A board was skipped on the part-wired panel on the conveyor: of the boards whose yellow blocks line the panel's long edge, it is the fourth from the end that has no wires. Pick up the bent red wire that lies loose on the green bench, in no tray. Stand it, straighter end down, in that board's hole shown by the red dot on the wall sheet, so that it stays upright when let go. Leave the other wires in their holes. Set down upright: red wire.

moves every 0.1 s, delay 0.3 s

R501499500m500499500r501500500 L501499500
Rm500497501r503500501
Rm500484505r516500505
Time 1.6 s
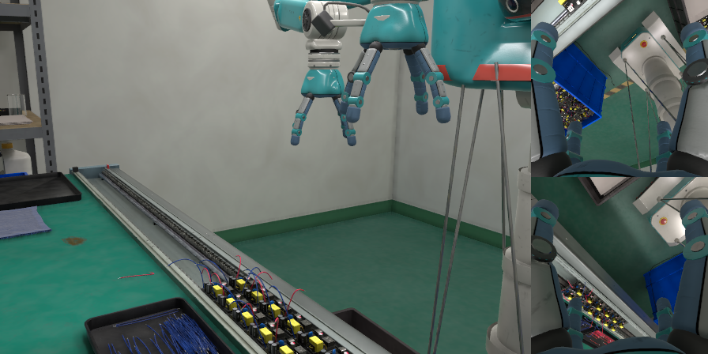C513 R531534484499600500565501424126t500427623i572500623m500572623r428500623e519467553 L544517404501600500435501576126t500573623i573500623m500427623r427500623e603467363

R500499501
Rm500484504r516500504 L500498501
Rm500484502r516500502
Rm500484502r516500502
Rm500484501r516500501
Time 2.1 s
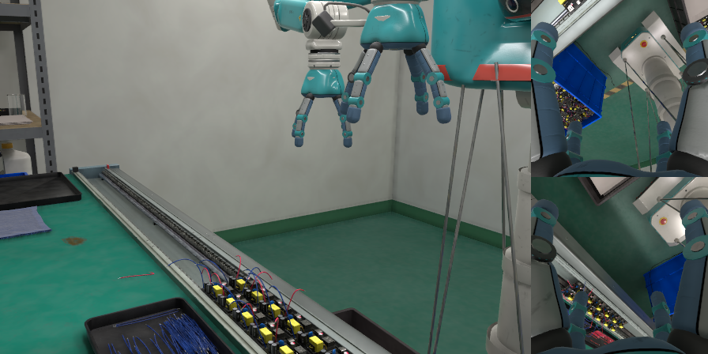C513 R531534484499600500565501424117t500427623i572500623m500558628r442500628e519467553 L544517404501600500435501576126t500573623i573500623m500427623r427500623e603467363

Rm500484500r516500500
Rm500484499r516500499
Rm500484498r516500498
Rm500485497r515500497
Rm500485496r515500496
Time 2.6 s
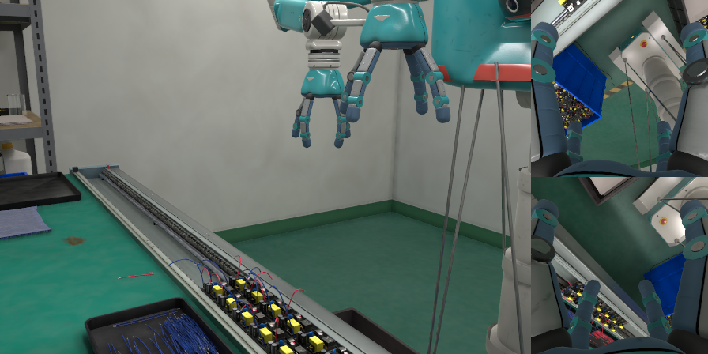C513 R531534484499600500565501424095t500427623i572500623m500535629r465500629e519467553 L544517404501600500435501576126t500573623i573500623m500427623r427500623e603467363

Rm500487496r513500496
Rm500488497r512500497
R501498500
R501497500
hold
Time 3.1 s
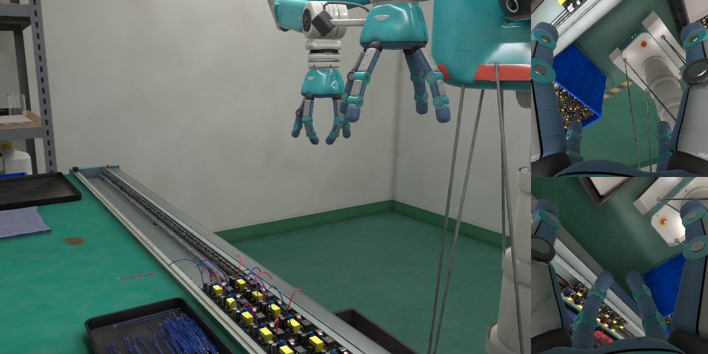C513 R531534484499600500565501424076t500427623i572500623m500517625r483500625e519467553 L544517404501600500435501576126t500573623i573500623m500427623r427500623e602467363

hold
hold
hold
R498500499499500501500
R493501495497501503500
R488501491496501505500
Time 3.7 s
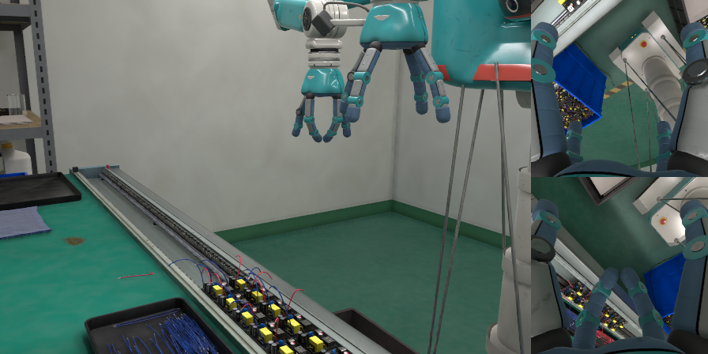C513 R531534484499600500565501424070t500427623i572500623m500511624r489500624e519467553 L544517404501600500435501576126t500573623i573500623m500427623r427500623e603467363

R484501487494501506500
R479501484492501508500e498500497
R475501481491501510500e497500496
R470500478489500512500e498502496
R466499475488500513500e498505496
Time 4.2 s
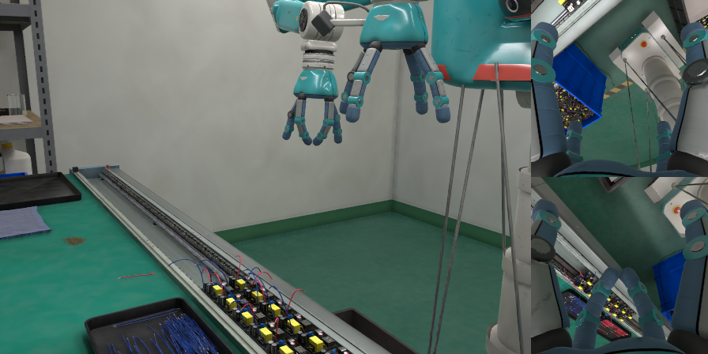C513 R523535478490599491564500423070t500427623i572500623m500510624r490500624e519468553 L544517404501600500435501576126t500573623i573500623m500427623r427500623e603467363

R464496473487499515500e497505494
R462493471486498517500e496503493
R460490470486496518500e497505494
R460487469486495519500e497507493
R462485469486493520500e496505492
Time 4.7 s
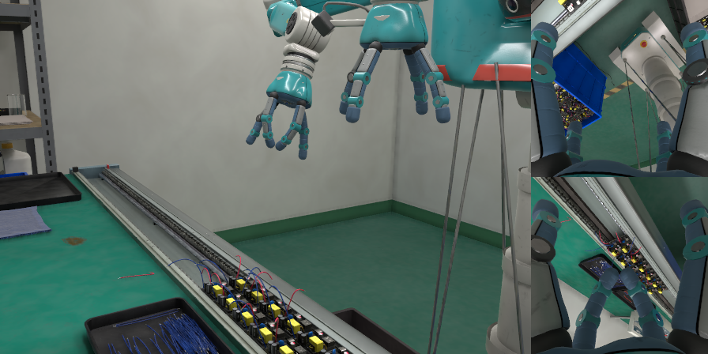C513 R503534464465589470565500424070t500427623i572500623m500510624r490500624e517469550 L544517404501600500435501576126t500573623i573500623m500427623r427500623e603467363

R464482469487491521500e496505492
R468480469488488522500e496505491
R473479469490486523500e496506490
R478480470492484523500e496506489
R484482470494482524500e496506489
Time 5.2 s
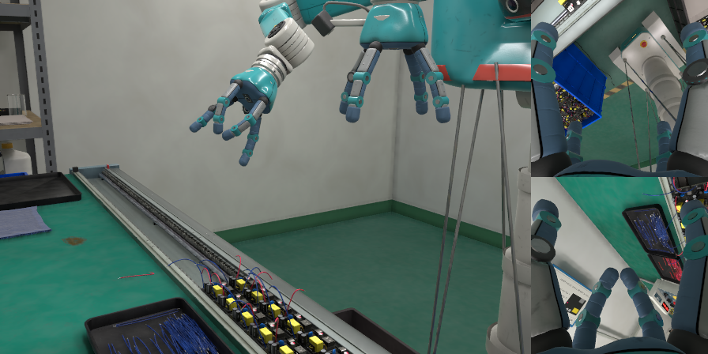C513 R482525446444560443575509435070t500427623i572500623m500510624r490500624e515472545 L544517404501600500435501576126t500573623i573500623m500427623r427500623e603467363

R491486472496480524500e496505489
R497491474500479523500e495504488
R501496477503478523500e495504487
R504503479506477523500e496505487
R506510483509477522500e496504487
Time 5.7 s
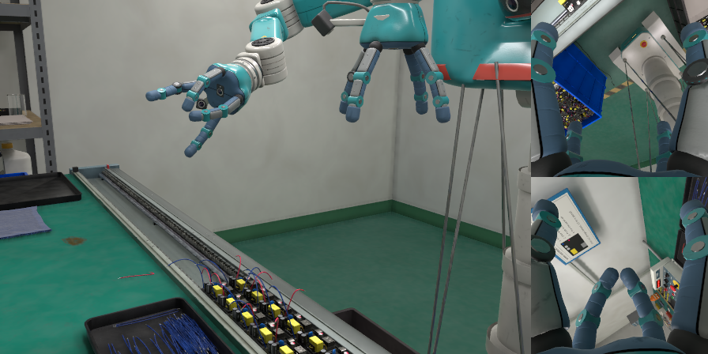C513 R475517431447533422583536458070t500427623i572500623m500510624r490500624e513474540 L544517404501600500435501576126t500573623i573500623m500427623r427500623e603467363

R508517487513478521500e496504487
R506523492516479520500e496503487
R504527496517480520500e496502487
R500532502519481519500e496501487
R496533507521483518500e496501487
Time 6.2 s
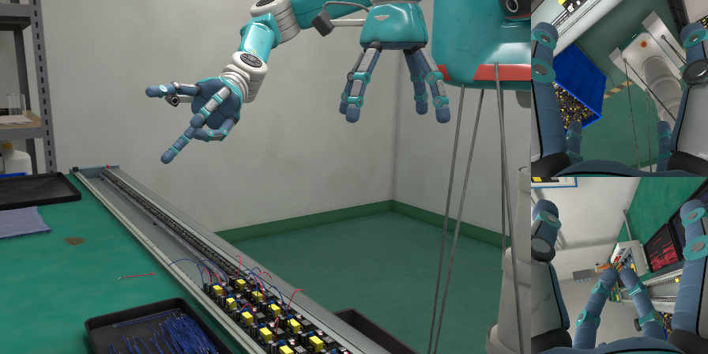C513 R478524421473533409568573507070t500427623i572500623m500510624r490500624e510476531 L544517404501600500435501576126t500573623i573500623m500427623r427500623e603467363

R493533511522485517500e497500488
R488532515522488517500e497499488
R484530518522489516500e497499488
R481526520522491515500e497499489
R479522521521493514500e497500489
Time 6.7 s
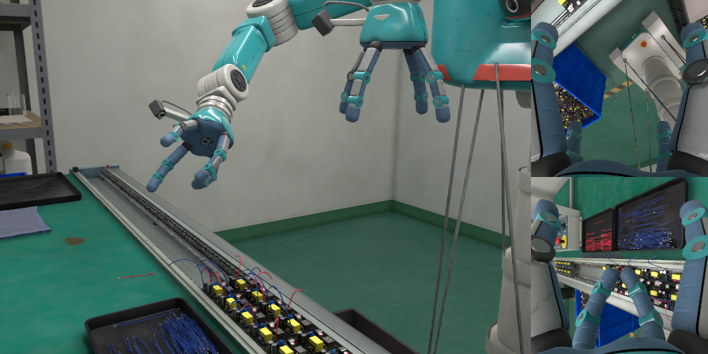C513 R475544425484560422533578553070t500427623i572500623m500510624r490500624e508477525 L544516404501600500435501576126t500573623i573500623m500427623r427500623e603467363

R478518521519494514500e498500491
R479514521518495513500e498500491
R480510519516497511500
R481506517514498510500
R483504515512498509500
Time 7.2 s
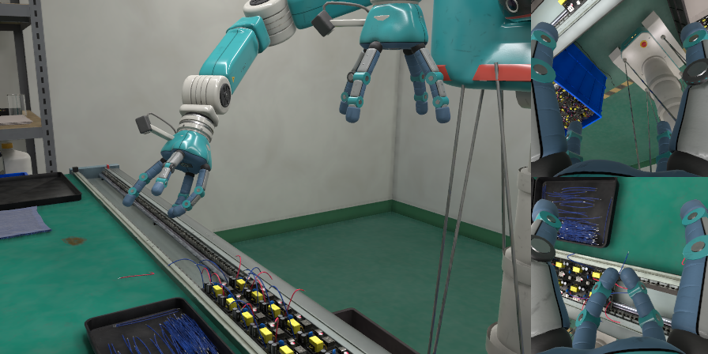C513 R463556437474581447506556582070t500427623i572500623m500510624r490500624e507477519 L544517404501600500435501576126t500573623i573500623m500427623r427500623e603467363

R486502512509499507500
R490501510507499505500
R494499507504500503500
R497498503502500502500
hold
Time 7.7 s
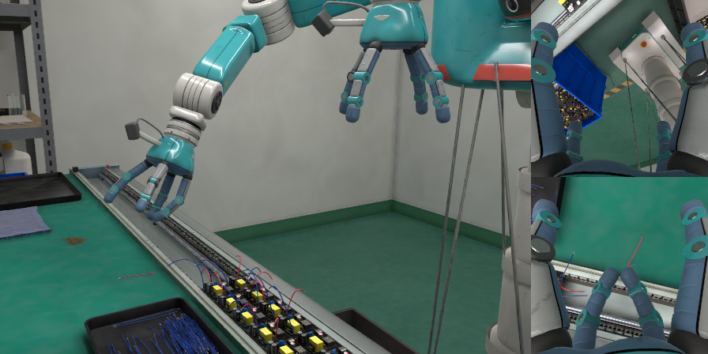C513 R454560445464586463497538592070t500427623i572500623m500510624r490500624e506476516 L544517404501600500435501576126t500573623i573500623m500427623r427500623e603467363

hold
R499511499500508500500 Lt500497500i497500500m500503500r503500500
R497524498500518500500 Lt500489500i489500500m500511500r511500500
R495536497500526500500 Lt500488500i488500500m500512500r512500500
R492540497500530501500 Lt500490500i489500500m500511500r511500500
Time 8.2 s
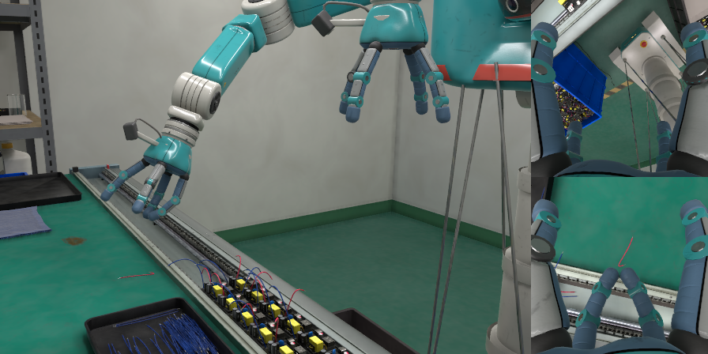C513 R453561445461586467500536593070t500427623i572500623m500510624r490500624e506478515 L544517404501600500435501576126t500572623i572500623m500428623r428500623e603467363

R494535497500527501500 Lt500493500i489500500m500511500r511500500
R496525498500520501500 Lt500494500i489500500m500511500r511500500
R498512500500511500500 Lt500495500i489500500m500511500r511500500
Lt500495500i489500500m500511500r511500500
Lt500493500i489500500m500511500r511500500
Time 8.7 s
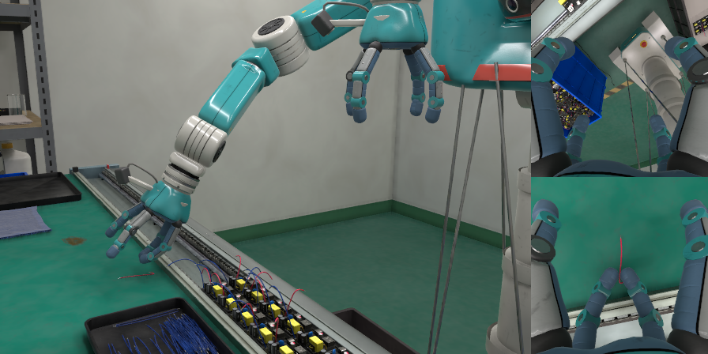C513 R449580444450586488542536583070t500427623i572500623m500510624r490500624e514494498 L544517404501600500435501576098t500557624i555500624m500445624r445500624e603467363

R501498500 Lt500492500i489500500m500511500r511500500
Lt500491500i488500500m500512500r512500500
Lt500491500i488500500m500512500r512500500
L501498501t500491500i487500500m500513500r513500500
L502498501t500488500i487500500m500513500r513500500
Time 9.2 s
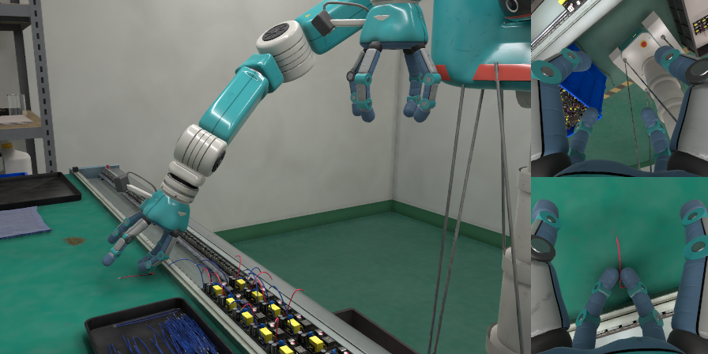C513 R449581444450586489545536582070t500427623i572500623m500510624r490500624e514495496 L544517404501600500435501576073t500547624i539500624m500461624r461500624e603467363

Lt500488500i487500500m500513500r513500500
Lt500487499i487500499m500513499r513500499
Lt500487499i493500499m500507499r507500499
Lt500487499i494500499m500506499r506500499
Lt500489500
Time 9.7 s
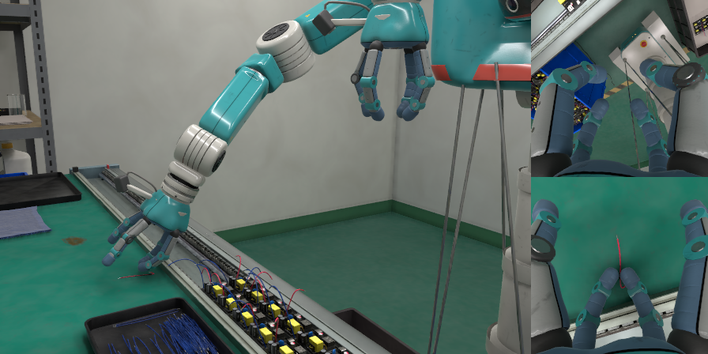C513 R449581444450586489544536582070t500427623i572500623m500510624r490500624e514495496 L544516404501600500435501576038t500530624i521500624m500479624r479500624e603467363

Lt500495498i489500496m500511496r511500496
Lt500498500i498500500m500502500r502500500
R500499500 Lt500495498i493500497m500507497r507500497
R501503501 Lt500499501i503500502m500497502r497500502
R501507501 Lt500498499i496500498m500504498r504500498
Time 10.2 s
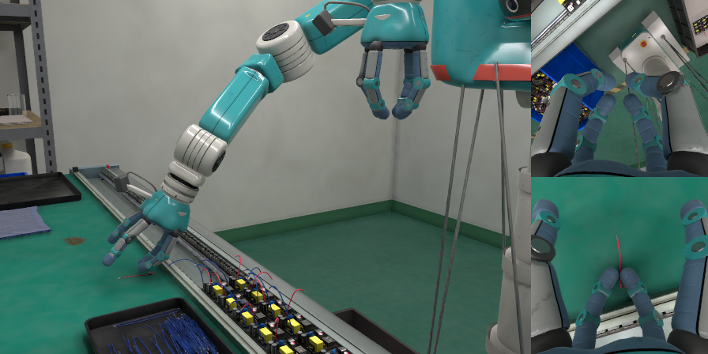C513 R449581444450586489544536582070t500427623i572500623m500510624r490500624e514495496 L544516404501600500435501576015t500517622i512500621m500488621r488500621e603467363

R501507501500500501500 Lt500493496i488500493m500512493r512500493
R501504500 Lt500500501i503500501m500497501r497500501
R501503501
R501502501 Li508500504r492500504
R501502501 Lm500496502
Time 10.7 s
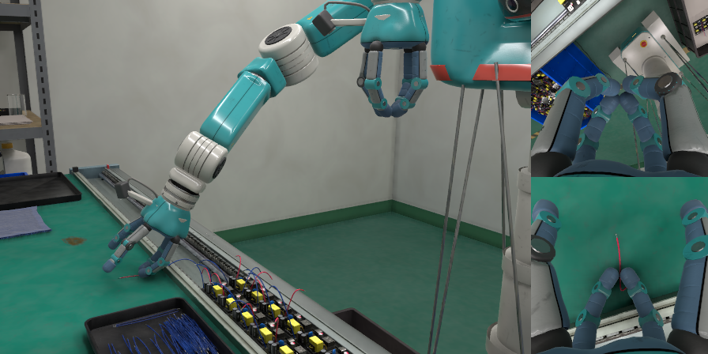C513 R449584445449585489544537582070t500427623i572500623m500510624r490500624e516497494 L544516404501600500435501576006t500511620i507500619m500492619r493500619e603467363

hold
Rm500501500r499500500
hold
Rm500492496r508500496
Rm500487492r513500492
Rm500488493r512500493
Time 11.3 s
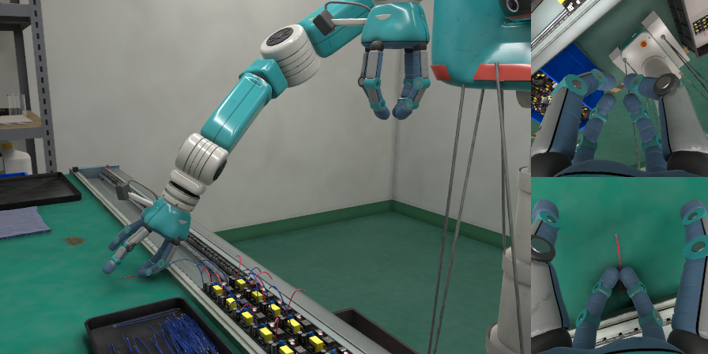C513 R449585445449585489544537582069t500427623i572500623m500509623r491500623e516497493 L544516404501600500435501576016t500515623i515500623m500485623r485500623e603467363

Rm500490493
Rm500491494
hold
hold
hold
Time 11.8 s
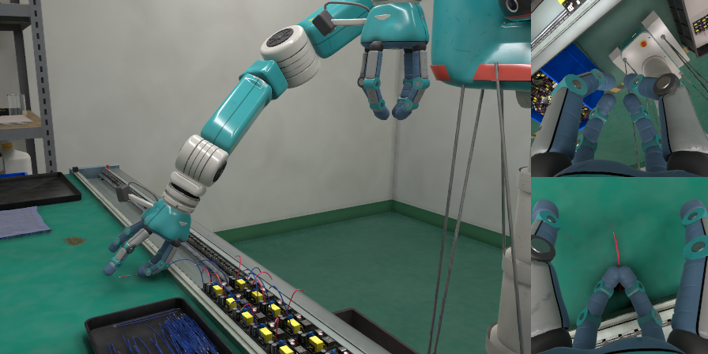C513 R449585445449586489544537582065t500427623i572500623m500505621r494500621e517497493 L544516404501600500435501576016t500515623i515500623m500485623r485500623e603467363

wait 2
R500493501 L500499499501500503500
R501487501 L500499497503501505500
R504478501 L501500495504501507500
R507470502 L500501495505501509500
R511464503 L500500495505501510500
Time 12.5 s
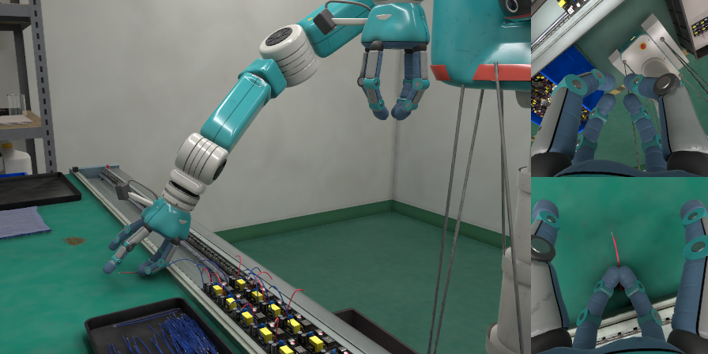C513 R449583445449586489544537582065t500427623i572500623m500505620r494500621e515496495 L544517404497600502435497576016t500515623i515500623m500485623r485500623e604468361

R509474503 L500500497503501506500
L501499499
hold
R500499500
R501498500
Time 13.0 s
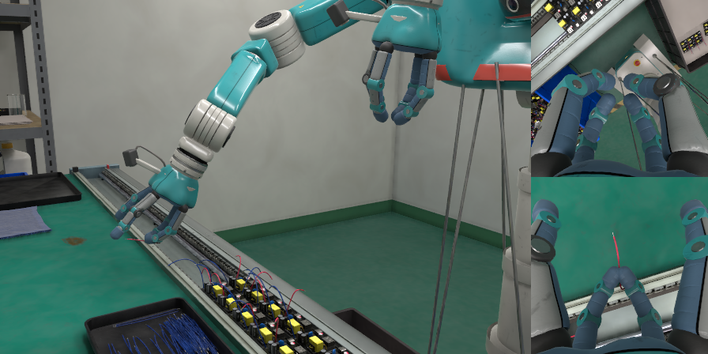C513 R453571446449585489544537582065t500427623i572500623m500505620r495500621e510489506 L543517402486599508438484577016t500515623i515500623m500485623r485500623e609471355

R505491501500499500500 L500499500501500502500
R515470501499497501500 L500501496504501507500
R525453499498493502500 L500502493506501511500
R531457493497486503500 L501501493507501512500
R533471486496479504500 L500500494506501511500
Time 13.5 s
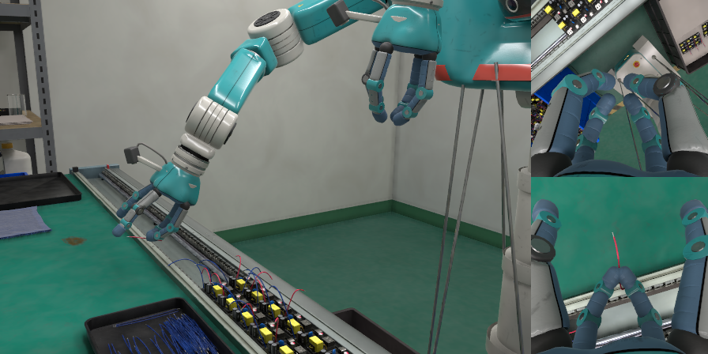C513 R456566446449585488542537583065t500427623i572500623m500505620r495500621e509486510 L543518401481598511439480577016t500515623i515500623m500485623r485500623e611473353

R535482482495473505500 L499501494505502510500
R536485479494470506500 L499501494505502509500
R536486478494469507500 L500501494505501509500
R535486478494469507500e499492507 L500501495506501510500
R535486478494469507500e498491504 L500502494506501510500
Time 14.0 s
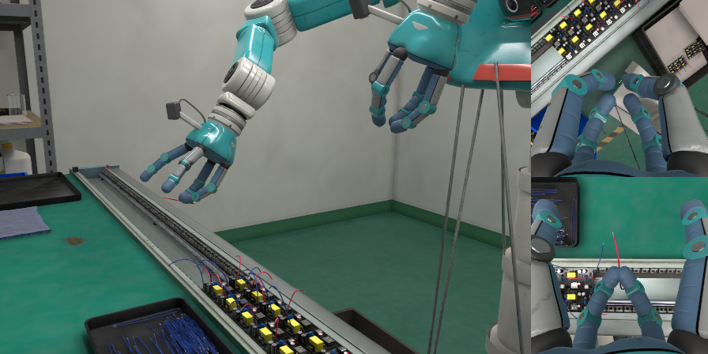C513 R473550437452579461503546589065t500427623i572500623m500505620r495500621e508478522 L542519397463590522447460575016t500515623i515500623m500485623r485500623e621480345

R535485477494469507500e500497503 L500502494505501510500
R535486477494469506500e501502502 L500501494505501510500
R534486478493469506500e500501498 L500501494505501510500
R535486477493469507500e497496492 L500502494505501509500
R535486476494469507500e491483479 L499501494505502509500
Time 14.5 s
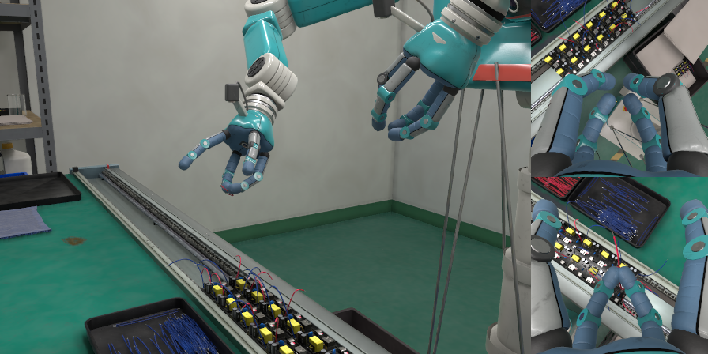C513 R493543423475568431448551569065t500427623i572500623m500505620r495500621e508476525 L541520394448579532457444571016t500515623i515500623m500485623r485500623e631487341

R535486476494468507500 L499502494506502510500
R533485476494469507500 L500502494506501510500
R533486477494469507500 L500502494505501510500
R531486479495470507500 L500501495505501509500
R525489484496476506500 L500501496504501507500
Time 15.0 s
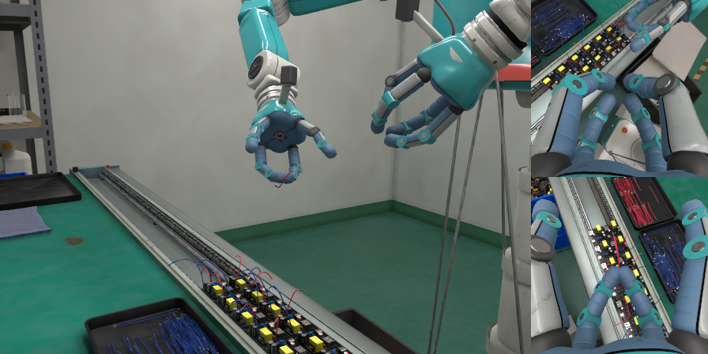C513 R512536410512558419414547521065t500427623i572500623m500505620r495500621e503464512 L540522391436565541470430565016t500515623i515500623m500485623r485500623e640494340

R518492489497483504500 L500500497503501505500
R510496495499491502500 L500499499501500503500
hold
hold
L500499501
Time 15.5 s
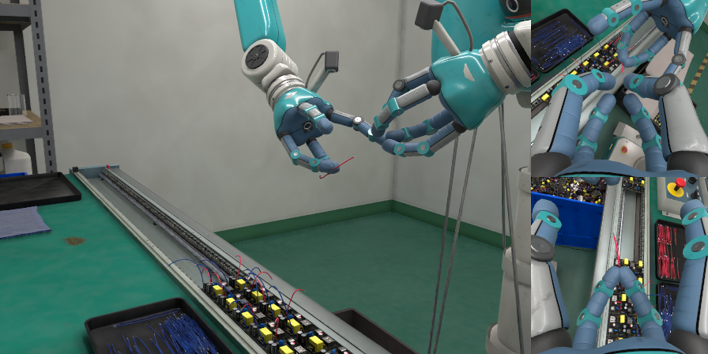C513 R524531401537555425409539484065t500427623i572500623m500505620r495500621e503450492 L540522389430554546480423561016t500515623i515500623m500485623r485500623e645497340

L499504505501497500500
L496509509501494500500
L491513512500495499500
L486514512500497499500
L486512510500498500500
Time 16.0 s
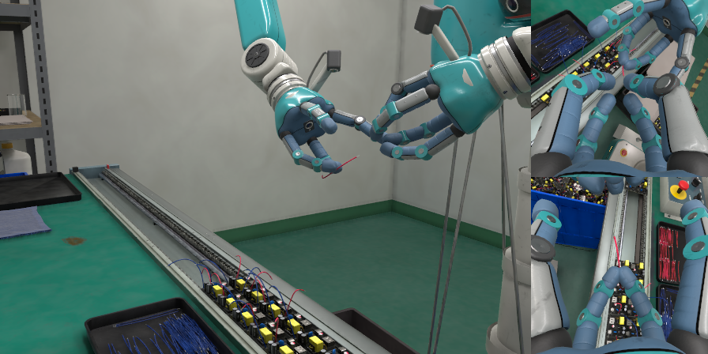C513 R525531401537555425409539484065t500427623i572500623m500505620r495500621e503450491 L539525391428554543477423559016t500515623i515500623m500485623r485500623e645500342

L490508507
L495503504
L499500502
hold
hold
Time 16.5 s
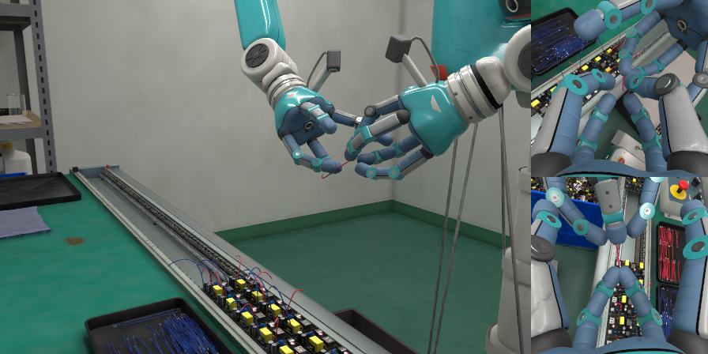C513 R525531401537555425409539484065t500427623i572500623m500505620r495500621e503450491 L533531395427555540475423559016t500515623i515500623m500485623r485500623e640503348

L499500502
L498502503
hold
hold
hold
hold
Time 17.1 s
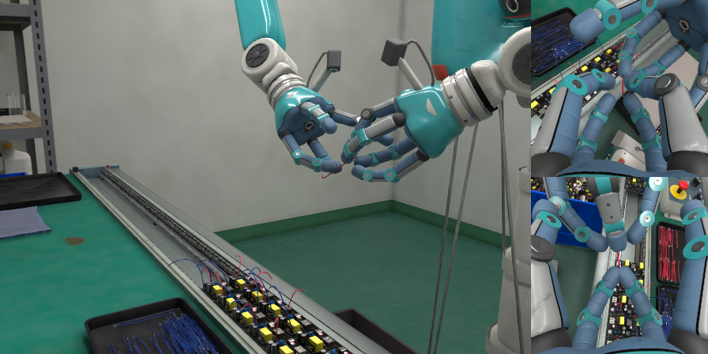C513 R525531401537555425409539484065t500427623i572500623m500505620r495500621e503450491 L532531396427555540475423559016t500515623i515500623m500485623r485500623e639504349

Lt500497500i497500500r503500500
hold
Lt500497500
Lt500497500i497500500r503500500
hold
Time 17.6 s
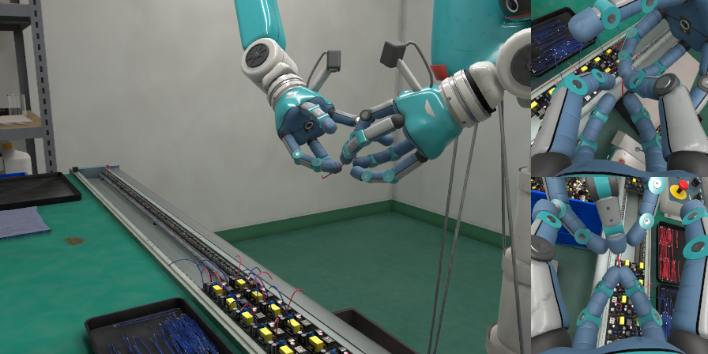C513 R525531401537555425409539484065t500427623i572500623m500505620r495500621e503450491 L532531396427555540475423559015t500513623i514500623m500485623r486500623e639504349

Li497500500r503500500
Li497500499r503500499
Li497500499r503500499
Li496500499r504500499
hold
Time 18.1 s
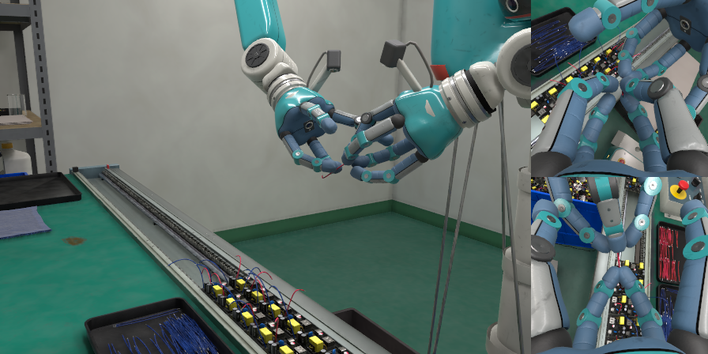C513 R525531401537555425409539484065t500427623i572500623m500505620r495500621e503450491 L532531396427555540475423559011t500510623i509500623m500485623r491500623e639504349

Li496500499r504500499
hold
Lr503500498
Li497500498r505500497
Li495500497
Lr505500497
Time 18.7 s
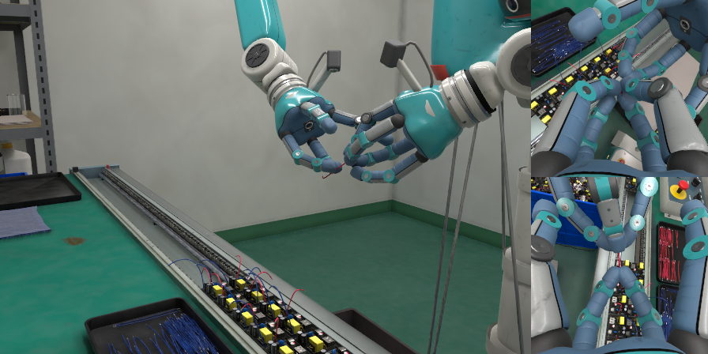C513 R525531401537555425409539484065t500427623i572500623m500505620r495500621e503450491 L532531396427555540475423559012t500510623i506500622m500485623r494500622e639504349

Li495500497
Lt500499499
Rm500504501r496500500 Lt500498499r504500499
Rm500506500r494500500 Li496500498r503500499
hold
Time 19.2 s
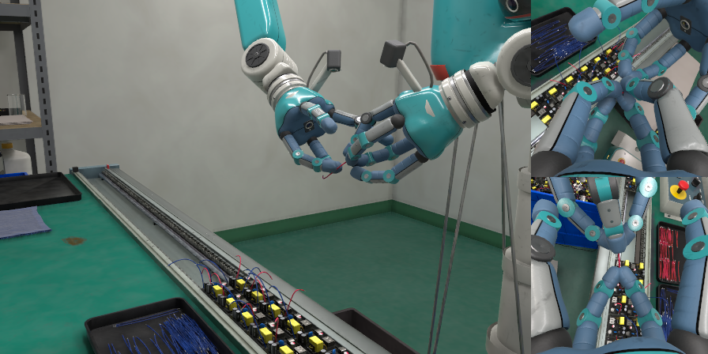C513 R525531401537555425409539484065t500427623i572500623m500505620r495500621e503450491 L532532396427555540475423559012t500511624i504500621m500485623r496500621e639504349

Rm500506500r486500506
Rm500509502r486500505
Rm500507502r486500505
Rm500504503r485500504
Rr485500503
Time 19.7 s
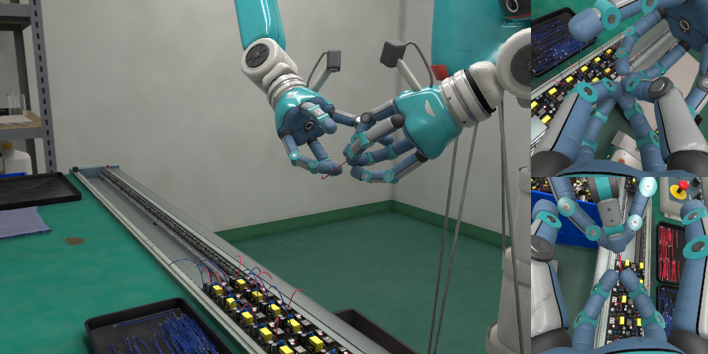C513 R525531401537555425409539484071t500427623i572500623m500511620r485500623e503450491 L532531396427555540475423559012t500511623i503500621m500485623r496500622e639504349

Rm500500501r485500502
Rr484500501
Rr484500500
Rr484500499
Rr484500498
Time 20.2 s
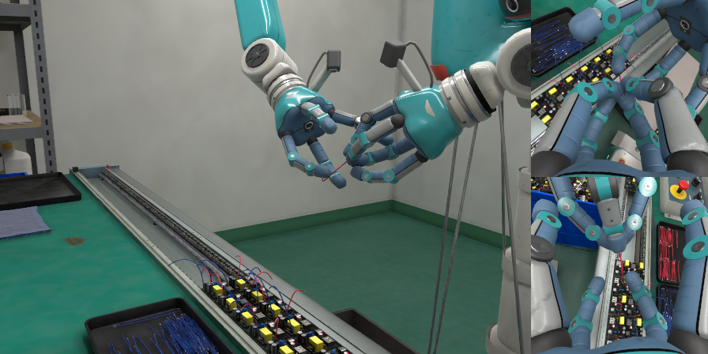C513 R525531401537555425409539484076t500427623i572500623m500517623r464500628e503450491 L532531396427555540475423559012t500511623i503500621m500485623r496500622e639504349

R500498501r484500498
R499496505r484500497
R497493509r485500496
R495490512499500499500r485500495
R493489514499500498500r485500494 L501498501501500500500
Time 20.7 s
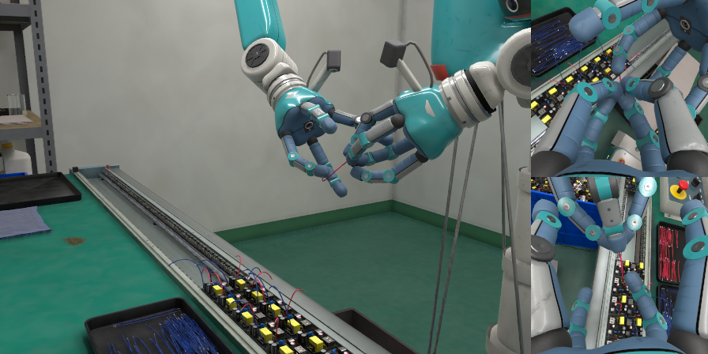C513 R524531401537555425409539484076t500427623i572500623m500516623r441500627e503450492 L532531396427555540475423559012t500511623i503500621m500485623r496500622e639504349

R493490515498499497500r485500493 L501498501508498496500
R494492512497498497500r486500492 L501499499516495491500
R496495509496498495500r486500491 L502499499525493487500
R497498506495498494500r488500491 L502499498531491484500
R498500504494498493500r489500491 L502499498534490482500
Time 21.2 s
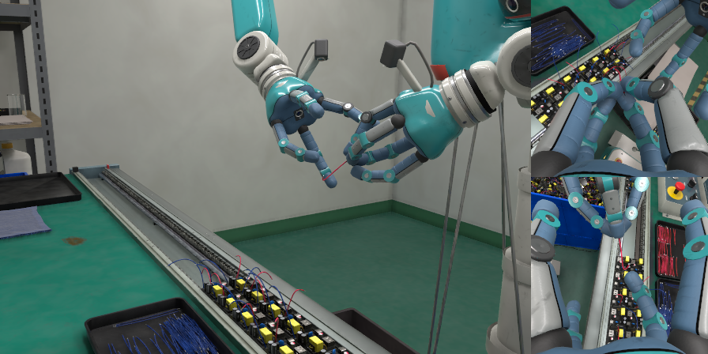C513 R521527408539552424411542482076t500427623i572500623m500516623r420500620e502446498 L532531396428554543470420551012t500511623i503500621m500485623r496500622e639504349

R499501502494497492500r492500493 L502498498534490482500
R499502501493497491500 L503499498534490482500
R499503501493497491500 L503499498534490483500
R500504501493497491500 L503499499535490482500
R500504500493497491500 L503499499535490482500
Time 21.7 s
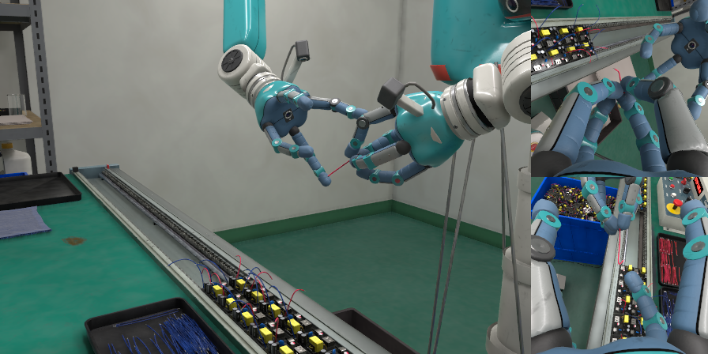C513 R520526410549538421418550473076t500427623i572500623m500516623r404500608e502453499 L533531395434545561440420494012t500511623i503500621m500485623r496500622e640508352

R500503500493498490500r499500499 L503499499534490483500
R500503500492498490500 L503499499534490483500
R500503500492497491500 L503499499534490482500
R500504500493497491500 L503500499534490482500e509513515
R500503499494498493500 L503500498534490482500
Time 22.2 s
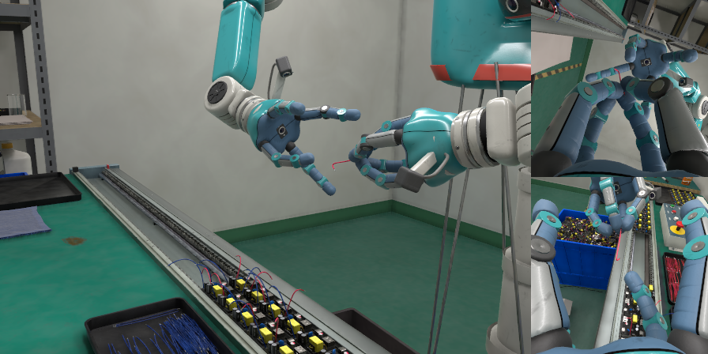C513 R519528410558518420429560462076t500427623i572500623m500516623r403500607e503465496 L534531394433523570427467441012t500511623i503500621m500485623r496500622e643514359

R501501500496499495500 L503499499534490483500
R501499501497499497500 L504498500534490483500
L504498500533490483500
R501499500500500500500 L503499500527492485500
R500499500 L502499500520494490500
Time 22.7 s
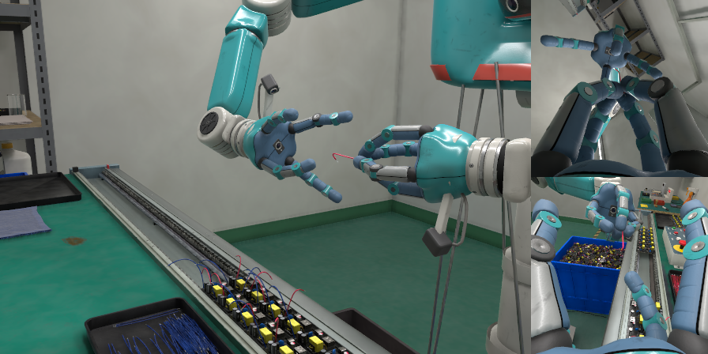C513 R519530410562501422439564453076t500427623i572500623m500516623r403500607e506474493 L535531393424503565440535428012t500511623i503500621m500485623r496500622e648521366

L501499500511497495500
L501498501504499498500
hold
hold
Rt500505500i500500499m500499500
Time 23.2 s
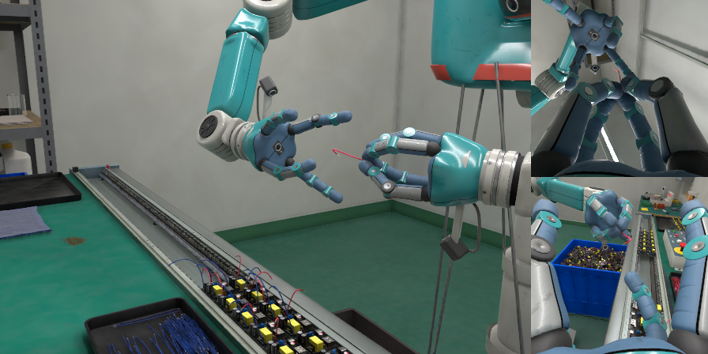C513 R519530410563501422440564452076t500427623i572500623m500516623r403500607e506474493 L536531393417496555459571443012t500511623i503500621m500485623r496500622e652523368

Rt500513503i493500502
Rt500528505i485500504
Rt500528503i485500504m500499500
Rt500528500i484500503
Rt500527497i484500502
Rt500522497i484500501
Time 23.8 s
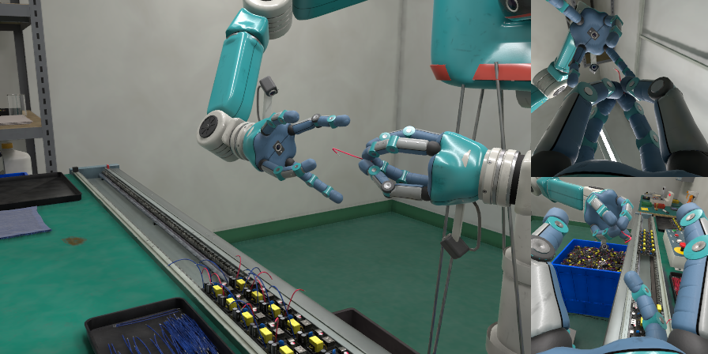C513 R519530410563501422439564452063t500440626i567500625m500516623r403500607e506474493 L536531393417496555459571443012t500511623i503500621m500485623r496500622e652523368

Rt500519497i484500500
Ri484500499
Ri485500498
Ri485500497
Ri486500497
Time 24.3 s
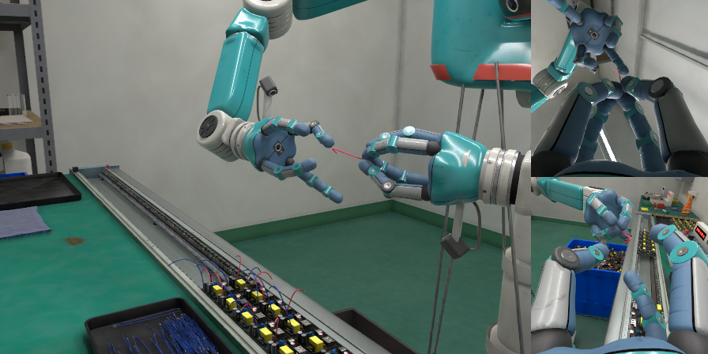C513 R519530410563501422439564452022t500479625i544500628m500515623r403500607e506474493 L536531393417496555459571443012t500511623i503500621m500485623r496500622e652523368

R501498499i494500499
R504496492499499500500i496500499
R507494484497499500500i496500499
R512495479
R515496479499500500500i496500500
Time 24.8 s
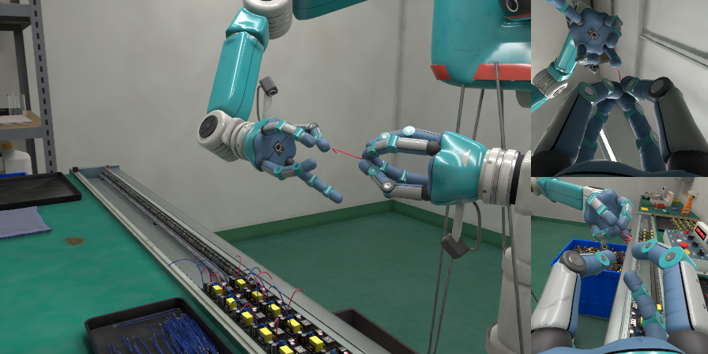C513 R519530410563501422439563452016t500485623i524500625m500515623r403500607e506474492 L536531393417496555459571442012t500511623i503500621m500485623r496500622e652523368

R514497483i496500500
R510498489
R506498495i495500499
hold
hold
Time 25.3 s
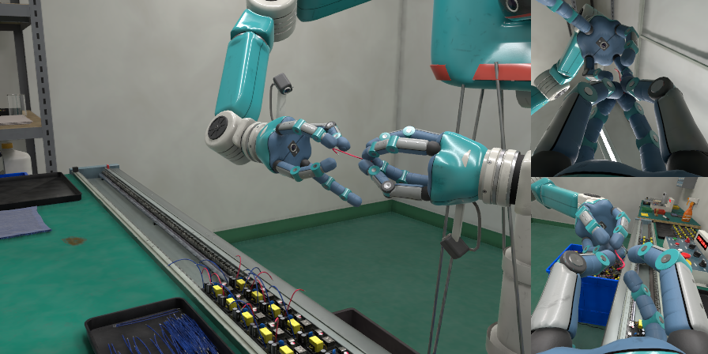C513 R525529400563498423440562450017t500485623i519500624m500515623r403500607e508476486 L536531393417496555459571442012t500511623i503500621m500485623r496500622e652523368

hold
R498498502
R497497504
hold
R500498502
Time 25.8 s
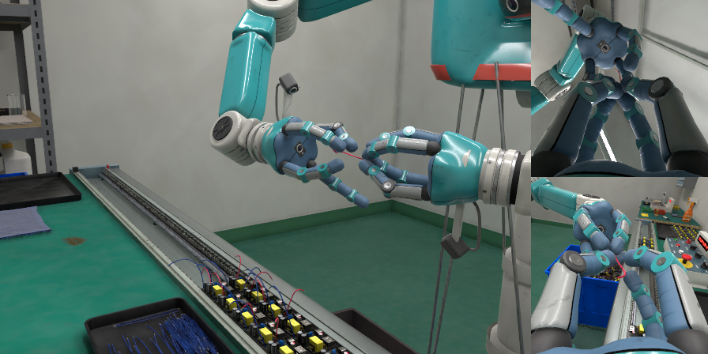C513 R526528399563498423440562450017t500485623i515500624m500515623r403500607e508476486 L536531393417496555459571442012t500511623i503500621m500485623r496500622e652523368

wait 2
Rt500504500i497500500m500497500
hold
Rt500504500
Rt500506499i497500500m500497500
Rt500506498m500497499
